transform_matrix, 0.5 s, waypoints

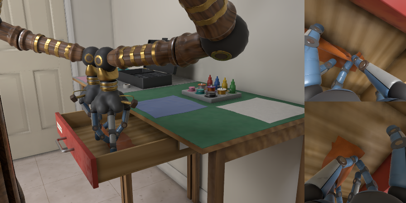R 345 244 763, 0 0 -100, -88 47 0, 0, tips 0 -2 177, 116 0 177, 0 16 177, -116 0 177. L 370 409 758, 0 0 -100, -88 47 0, 0, tips 0 -3 178, 116 0 177, 0 -22 177, -116 0 177. Base. Camera -70 -560 1134, 58 78 -26, 80 -60 -3
right matrix: -0.471 -0.882 0.001 0.345 -0.882 0.471 -0.003 0.244 0.002 -0.002 -1.000 0.763; gripper: 0.000; thumb: 0.000 -0.002 0.177; index: 0.116 0.000 0.177; middle: 0.000 0.016 0.177; ring: -0.116 0.000 0.177
left matrix: -0.470 -0.883 0.005 0.370 -0.883 0.470 0.001 0.409 -0.003 -0.004 -1.000 0.758; gripper: 0.000; thumb: 0.000 -0.003 0.178; index: 0.116 0.000 0.177; middle: 0.000 -0.022 0.177; ring: -0.116 0.000 0.177
base: 0.000 0.000 0.000

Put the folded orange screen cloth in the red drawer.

right matrix: -0.470 -0.883 0.002 0.323 -0.883 0.470 0.000 0.246 0.000 -0.002 -1.000 0.742; thumb: 0.000 0.004 0.174; middle: 0.000 0.008 0.173
left matrix: -0.470 -0.883 0.004 0.349 -0.883 0.470 -0.001 0.412 -0.001 -0.004 -1.000 0.740; thumb: 0.000 -0.007 0.175; middle: 0.000 -0.016 0.173
